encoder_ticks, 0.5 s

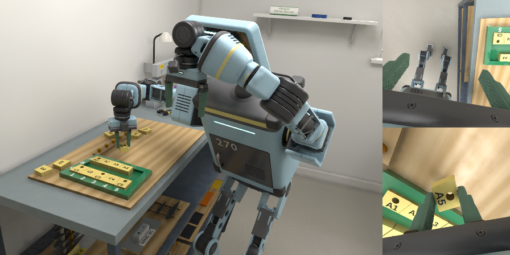R joints -46 77 83 133 -87 98 -30, 300 -453 928, -1 0 -100, -87 49 1, 36. L joints 151 0 -73 68 -65 116 -102, 430 -35 1226, 1 0 -100, 0 -100 0, 110. Torso joints 378. Base. Camera 1133 492 1513, -76 -54 -37, -60 80 6
1524,2923,2993,3567,1059,3167,1709,36,3761,2053,1220,2825,1310,3363,891,110,378,0,0,2048

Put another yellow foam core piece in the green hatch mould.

1535,3207,2929,3586,1076,3071,1607,34,3761,2053,1220,2825,1310,3363,892,110,378,0,0,2048
